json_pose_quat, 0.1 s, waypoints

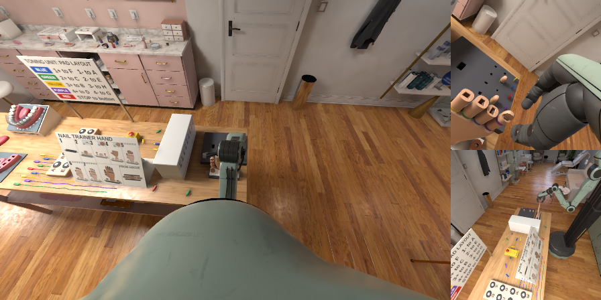R 530 -98 1081, 7 -15 -99, 97 -23 10, 16, tips 19 31 149, 20 81 150, 8 53 88, -14 48 79. Base. Head -6 55. Camera 102 -7 1722, 57 -6 -82, -10 -99 0
{"arm": {"position": [0.530, -0.098, 1.081], "rotation": [0.082, 0.784, 0.615, -0.020], "gripper": 0.016, "thumb": [0.019, 0.031, 0.149], "index": [0.020, 0.081, 0.150], "middle": [0.008, 0.053, 0.088], "ring": [-0.014, 0.048, 0.079]}, "base": [0.000, 0.000, 0.000], "head": [-0.104, 0.960]}

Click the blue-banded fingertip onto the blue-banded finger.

{"arm": {"position": [0.535, -0.110, 1.065], "rotation": [0.086, 0.712, 0.697, -0.015], "thumb": [0.019, 0.031, 0.148], "middle": [0.008, 0.053, 0.089], "ring": [-0.014, 0.049, 0.078]}, "head": [-0.106, 0.959]}
